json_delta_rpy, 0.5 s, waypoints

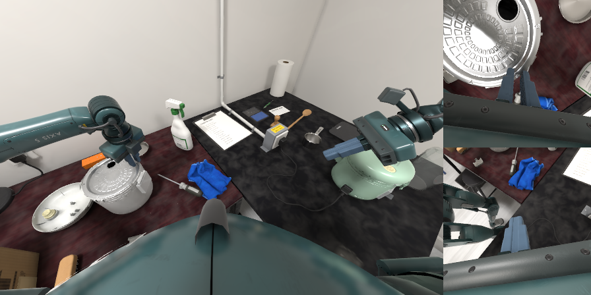R 336 -287 296, 11 70 -71, 99 -17 -1, 0. L 435 286 172, 6 13 -99, 91 -42 0, 12. Base. Head -2 47. Camera 108 -3 581, 68 -3 -74, -4 -100 0

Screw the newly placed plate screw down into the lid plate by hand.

{"right": {"position": {"x": 0.1, "y": -0.1, "z": -0.1}, "grip": 0.03}, "left": {"position": {"x": -0.3, "y": -0.4, "z": -3.1}, "rotation": {"roll": -7.2, "pitch": 3.0, "yaw": 28.1}}}
